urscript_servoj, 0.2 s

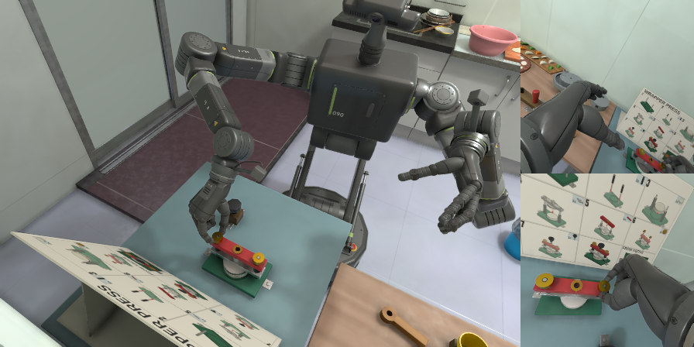R joints 125 44 -121 98 67 -57 97, 627 -230 884, 12 23 -97, 88 -47 0, 9, tips 12 30 124, 15 64 125, 7 44 68, -10 40 60, -21 40 54. L joints 63 35 -16 131 37 -90 102, 533 157 1095, 55 -73 -40, -82 -57 -9, 96, tips 15 12 123, 21 -106 124, 4 -106 125, -13 -107 122, -28 -104 102. Torso joints 176. Camera 998 -26 1515, -68 -20 -71, -34 94 6
servoj([2.1828, 0.7679, -2.1165, 1.7107, 1.1735, -0.9992, 1.6864]) # right
rq_move(232) # right
set_thumb([0.012, 0.030, 0.124]) # right
set_index([0.015, 0.064, 0.125]) # right
set_middle([0.007, 0.044, 0.068]) # right
set_ring([-0.010, 0.040, 0.060]) # right
set_little([-0.021, 0.040, 0.054]) # right
servoj([1.0978, 0.6155, -0.2790, 2.2937, 0.6398, -1.5649, 1.7738]) # left
rq_move(0) # left
set_thumb([0.015, 0.012, 0.123]) # left
set_index([0.021, -0.106, 0.124]) # left
set_middle([0.004, -0.106, 0.125]) # left
set_ring([-0.013, -0.107, 0.122]) # left
set_little([-0.028, -0.104, 0.102]) # left
set_torso([0.176])

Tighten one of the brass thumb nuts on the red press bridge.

servoj([2.1756, 0.7077, -2.1086, 1.7068, 1.1488, -1.1441, 1.9071]) # right
rq_move(255) # right
set_thumb([0.021, 0.064, 0.109]) # right
set_index([0.022, 0.030, 0.108]) # right
set_middle([0.007, 0.044, 0.065]) # right
set_ring([-0.010, 0.041, 0.057]) # right
set_little([-0.021, 0.040, 0.052]) # right
servoj([1.0967, 0.6155, -0.2785, 2.2942, 0.6398, -1.5644, 1.7738]) # left
